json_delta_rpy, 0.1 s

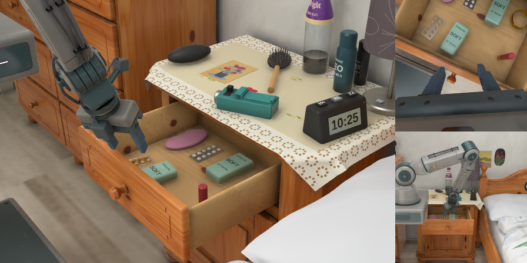R 316 314 159, -13 41 -90, 87 49 9, 59. Camera 1152 -147 734, -69 53 -50, 62 78 -2

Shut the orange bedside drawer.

{"arm": {"position": {"x": -2.3, "y": -16.7, "z": -10.3}, "rotation": {"roll": 1.8, "pitch": 1.3, "yaw": -5.6}, "grip": 0.56}}
